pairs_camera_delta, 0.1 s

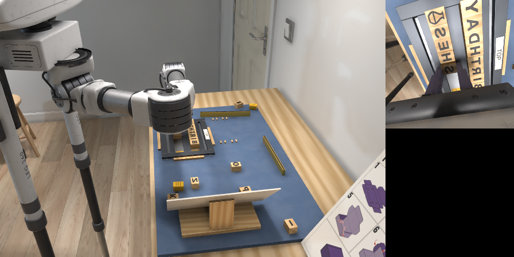R -55 13 1235, 3 86 51, 99 -8 9, 29. Base. Camera 677, -3 -86 -50

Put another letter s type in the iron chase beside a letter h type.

position x=+0 y=+2 z=+2 grip=-6 | base forward=+0 left=+0 turn_left=+0.0
